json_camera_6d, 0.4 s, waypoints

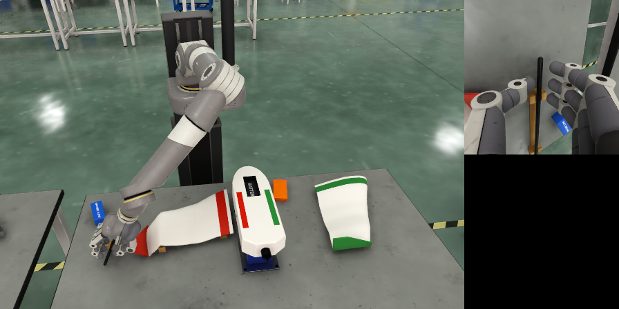R -398 309 1148, -47 70 54, -88 -40 -25, 20, tips 0 -23 176, 30 20 178, 0 20 178, -30 20 178. Base. Camera 981, -2 -81 -59
{"arm": {"position": [-0.398, 0.309, 1.148], "rotation": [-0.034, 0.593, -0.805, -0.882, -0.396, -0.254], "gripper": 0.020, "thumb": [0.000, -0.023, 0.176], "index": [0.030, 0.020, 0.178], "middle": [0.000, 0.020, 0.178], "ring": [-0.030, 0.020, 0.178]}, "base": [0.000, 0.000, 0.000]}

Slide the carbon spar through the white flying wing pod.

{"arm": {"position": [-0.411, 0.329, 1.163], "rotation": [-0.032, 0.590, -0.807, -0.882, -0.396, -0.254], "gripper": 0.020, "thumb": [0.000, -0.023, 0.176], "index": [0.030, 0.020, 0.178], "middle": [0.000, 0.020, 0.178], "ring": [-0.030, 0.020, 0.178]}, "base": [0.000, 0.000, 0.001]}
